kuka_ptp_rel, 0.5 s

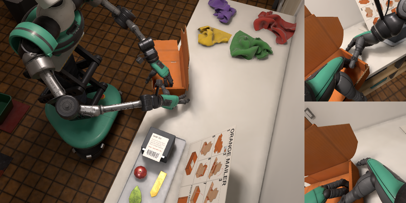R joints 68 36 -69 74 98 -35 40, 638 -42 849, -14 84 -53, 97 2 -22, 96, tips 33 -27 116, 19 109 123, 4 132 119, -10 38 110, -18 34 83. L joints 48 17 -46 98 27 -76 50, 553 -30 838, -7 -30 -95, -99 11 3, 96, tips 15 12 123, 20 -96 126, 4 -106 125, -13 -107 122, -28 -104 102. Torso joints 214. Base. Camera 819 -864 2073, -18 51 -84, 94 34 0

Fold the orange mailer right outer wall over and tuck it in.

R: PTP_REL {A1 -0.54, A2 -0.32, A3 0.14, A4 -0.49, A5 0.14, A6 0.27, A7 -0.72}
R: SET_thumb({thumb_x 11.4, thumb_y 4.1, thumb_z 0.0})
R: SET_ring({ring_x -1.2, ring_y 7.3, ring_z 4.2})
L: PTP_REL {A1 0.21, A2 -0.19, A3 0.04, A4 -0.56, A5 0.08, A6 0.21, A7 -0.22}
L: GRIP(95.7)
L: SET_index({index_x 0.6, index_y -2.4, index_z -0.6})
